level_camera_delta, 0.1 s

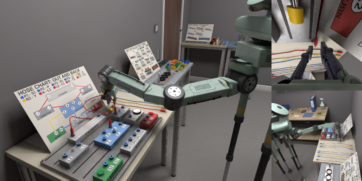R -161 532 1065, 0 88 47, -93 -17 32, 24. Base. Camera 579, -1 40 92, 100 3 0

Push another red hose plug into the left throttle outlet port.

R500506501500499500500
